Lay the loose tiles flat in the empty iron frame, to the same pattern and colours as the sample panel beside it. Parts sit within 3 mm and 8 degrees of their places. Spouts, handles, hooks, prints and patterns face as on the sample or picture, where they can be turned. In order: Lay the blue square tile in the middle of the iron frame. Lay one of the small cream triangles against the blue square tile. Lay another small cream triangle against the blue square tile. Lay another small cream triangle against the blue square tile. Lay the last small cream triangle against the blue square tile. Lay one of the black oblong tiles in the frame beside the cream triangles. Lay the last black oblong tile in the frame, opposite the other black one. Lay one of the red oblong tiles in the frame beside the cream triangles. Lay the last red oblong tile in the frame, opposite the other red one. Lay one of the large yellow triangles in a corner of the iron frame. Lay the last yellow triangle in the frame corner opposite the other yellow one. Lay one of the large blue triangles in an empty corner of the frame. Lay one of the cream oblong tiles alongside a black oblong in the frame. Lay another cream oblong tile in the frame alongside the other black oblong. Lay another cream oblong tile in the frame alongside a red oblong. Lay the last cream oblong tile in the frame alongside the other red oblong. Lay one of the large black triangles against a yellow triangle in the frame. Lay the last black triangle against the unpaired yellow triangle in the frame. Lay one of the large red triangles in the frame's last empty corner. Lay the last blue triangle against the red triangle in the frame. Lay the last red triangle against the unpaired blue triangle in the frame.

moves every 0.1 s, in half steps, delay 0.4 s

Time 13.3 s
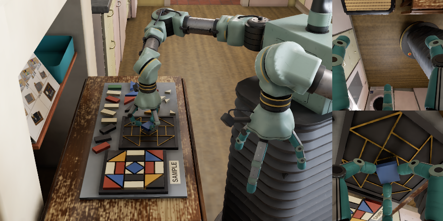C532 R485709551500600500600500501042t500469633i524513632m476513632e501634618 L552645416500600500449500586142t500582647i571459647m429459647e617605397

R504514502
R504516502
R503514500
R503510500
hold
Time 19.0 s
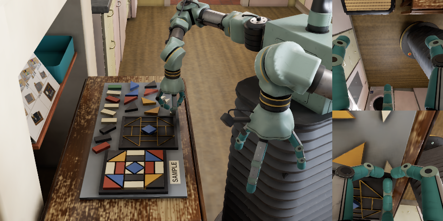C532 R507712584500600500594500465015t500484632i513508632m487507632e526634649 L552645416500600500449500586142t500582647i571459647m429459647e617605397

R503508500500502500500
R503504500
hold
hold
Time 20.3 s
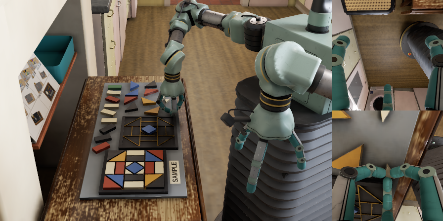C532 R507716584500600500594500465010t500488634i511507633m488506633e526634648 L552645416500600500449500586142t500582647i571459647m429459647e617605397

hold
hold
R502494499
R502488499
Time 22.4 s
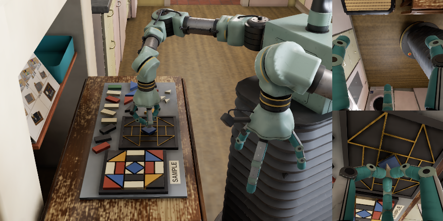C532 R483708550500600500597500474010t500488633i512507633m489506633e500635616 L552645416500600500449500586142t500582647i571459647m429459647e617604397

hold
hold
R501502502500504500500
R502508503500506500500
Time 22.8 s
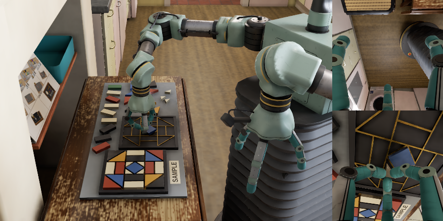C532 R480709545500600500597500475010t500488633i512507633m489506633e498636612 L552645416500600500449500586142t500582647i571459647m429459647e617604397

R502512503500506500500
R502514503
R501512502
R503510500
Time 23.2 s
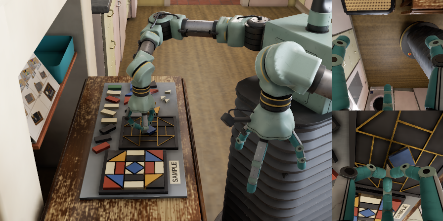C532 R480710545500600500597500475010t500488633i512507633m489506633e498636612 L552645416500600500449500586142t500582647i571459647m429459647e617604397

hold
hold
hold
Rt500502499i496497498m504500498
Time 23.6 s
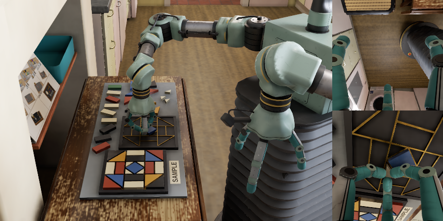C532 R480712546500600500596500473010t500488633i512507633m489506633e498638612 L552645416500600500449500586142t500582647i571459647m429459647e617604397

Rt500501499i499499499m502500499
Rt500499500i501500500m499500500
Rt500498500i502501500m498501500
Rt500497500i503502500m497501500
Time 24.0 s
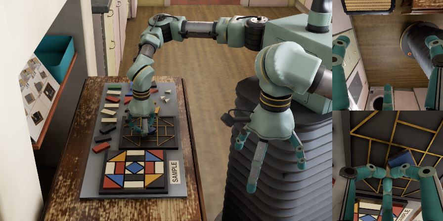C532 R480713546500600500596500473010t500488633i512507633m489506633e498638612 L552645416500600500449500586142t500582647i571459647m429459647e617604397

Rt500497500i502502500
Ri501501500
hold
hold
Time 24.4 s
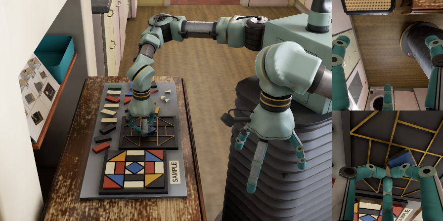C532 R480713546500600500596500473012t500487633i513507633m488507633e498638612 L552645416500600500449500586142t500582647i571459647m429459647e617604397

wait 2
R502490503
R503482508500498500500
R509474523500490500500
R517476544500478500500
R526484575500464500500
R531490598500454500500
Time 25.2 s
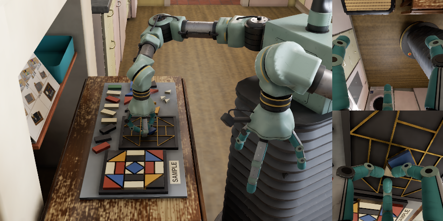C532 R480713546500600500596500473016t500484633i514508633m486508633e498637612 L552645416500600500449500586142t500582647i571459647m429459647e617604397

R537496616500446500500
R538498623500442500500
R542498625500440500500
R542498625500440500500
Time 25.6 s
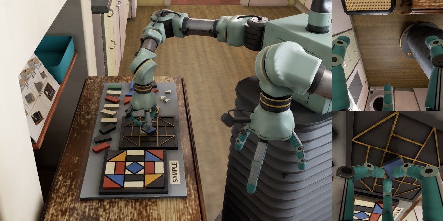C532 R483709555500600500599500488016t500484633i514508633m486508633e504635623 L552645416500600500449500586142t500582647i571459647m429459647e617604397

R542498625500440500500
R541498626500440500500
R541498626500438500500
R541498626501438502500
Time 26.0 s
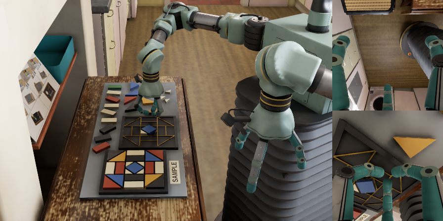C532 R489709576500600500597500523016t500484633i514508633m486508633e518633642 L552645416500600500449500586142t500582647i571459647m429459647e617604397

R542500625501438502500e610496557 Le496500501
R540502621503440500500e608498548
R537508611502446499500e593496537
R530510594500454500500
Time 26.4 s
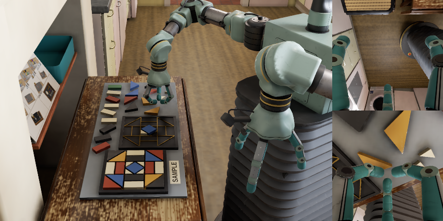C532 R496709599500600499582500557016t500484633i514508633m486508633e538631656 L552645416500600500449500586142t500582647i571459647m429459647e617604397

R523512567500466500500
R513508540500478500500
R507504517
hold
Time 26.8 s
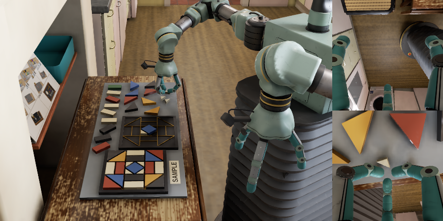C532 R503711620500600500558500582016t500484633i514508633m486508633e556630664 L552645416500600500449500586142t500582647i571459647m429459647e617604397

hold
R503498500
hold
hold
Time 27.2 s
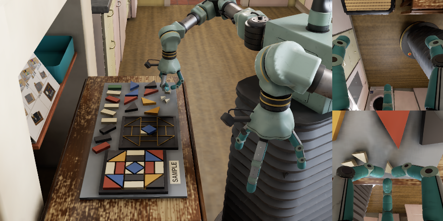C532 R505712627500600499546500589016t500484633i514508633m486508633e560629665 L552645416500600500449500586142t500582647i571459647m429459647e617604397

R502504499501496502500
R503512498501494502500
R503516498500494500500
R504514499
R503508500
hold
